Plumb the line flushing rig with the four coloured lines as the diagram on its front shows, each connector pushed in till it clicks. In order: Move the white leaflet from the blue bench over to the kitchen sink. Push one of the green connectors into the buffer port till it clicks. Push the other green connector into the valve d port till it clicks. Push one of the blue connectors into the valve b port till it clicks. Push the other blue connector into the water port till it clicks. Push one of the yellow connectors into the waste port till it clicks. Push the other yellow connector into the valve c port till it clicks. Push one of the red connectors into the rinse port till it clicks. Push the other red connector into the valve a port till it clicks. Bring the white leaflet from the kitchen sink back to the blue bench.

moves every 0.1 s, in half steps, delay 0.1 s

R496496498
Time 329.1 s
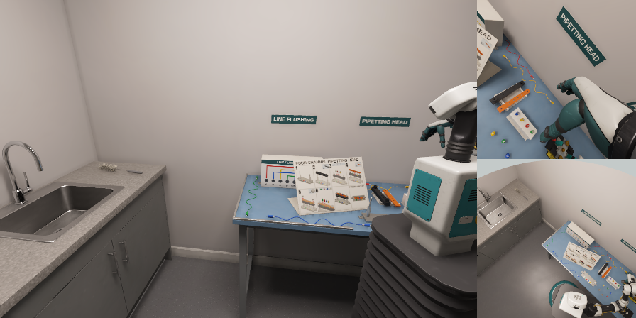C520 R755589560500600500481500598096t515488623i521606624m504606625r487607622l472604602e778608498

E510493
E536477
E569456
E599437
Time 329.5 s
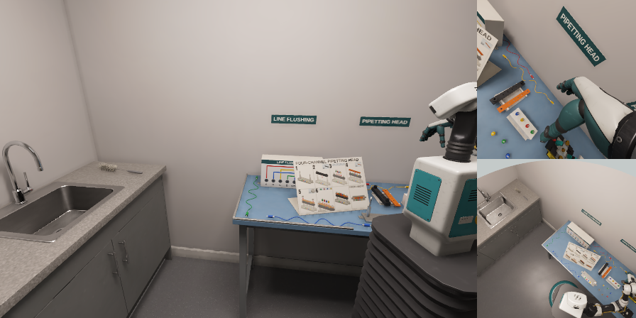C520 R755589560500600500481500598096t515488623i521606624m504606625r487607622l472604602e778608498

E612428
E607432
E582448
hold
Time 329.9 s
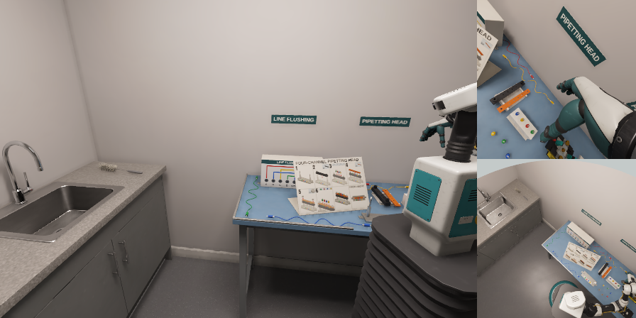C520 R755589560500600500481500598096t515488623i521606624m504606625r487607622l472604602e778608498

hold
hold
hold
hold
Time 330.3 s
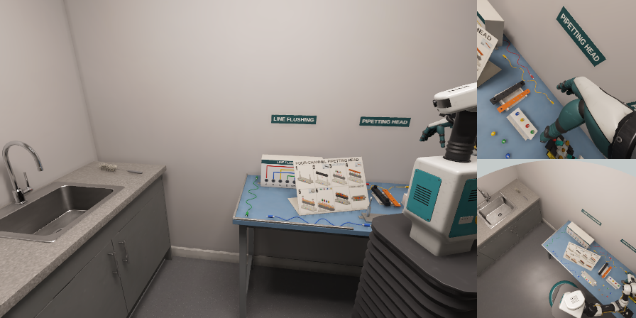C520 R755589560500600500481500598096t515488623i521606624m504606625r487607622l472604602e778608498

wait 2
E495501
E478505
E450511
E418519
E387526
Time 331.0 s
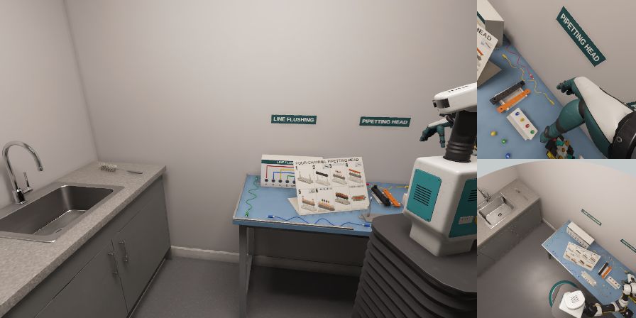C520 R755589560500600500481500598096t515488623i521606624m504606625r487607622l472604602e778608498

E363532
E345535
E336537
E337537
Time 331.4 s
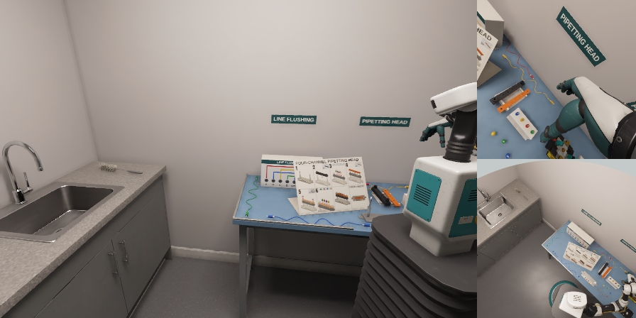C520 R755589560500600500481500598096t515488623i521606624m504606625r487607622l472604602e778608498

E346535
E363531
E390525
E422518
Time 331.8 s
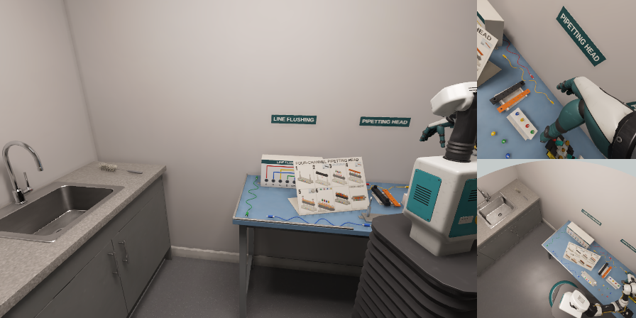C520 R755589560500600500481500598096t515488623i521606624m504606625r487607622l472604602e778608498

hold
hold
hold
hold
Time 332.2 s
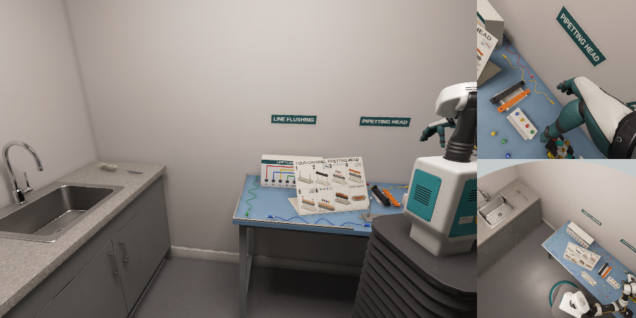C520 R755589560500600500481500598096t515488623i521606624m504606625r487607622l472604602e778608498

hold
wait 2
B500501501
B501503508
B503508520
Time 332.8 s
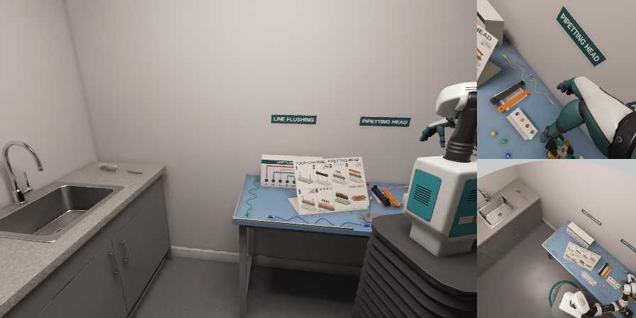C520 R754589560500600500481500598096t515488623i521606624m504606625r487607622l472604602e777608498

B505514534
B507519545
B508523555
B509528565
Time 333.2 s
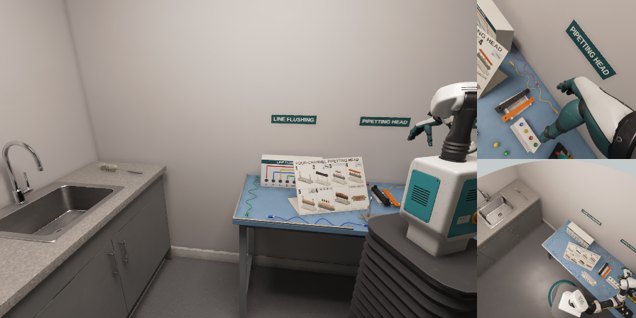C520 R734589569500600500471500596096t515488623i521606624m504606625r487607622l472604602e760608512

B509530571
B509532575
B510533579
B510533579
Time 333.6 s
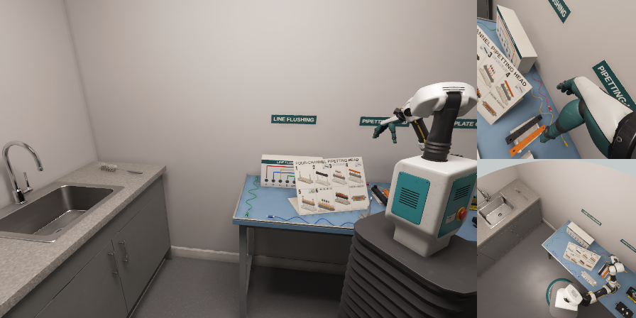C520 R696589579500600500454500589096t515488623i521606624m504606625r487607622l472604602e736608526

B510532577
B509530572
B508528567
B507525558
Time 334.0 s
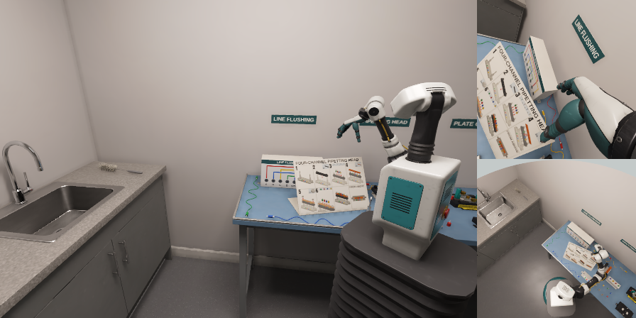C520 R649589582500600500435500576096t515488623i521606624m504606625r487607622l472604602e700608539

B507520548
B506515537
B504510525
B501505511
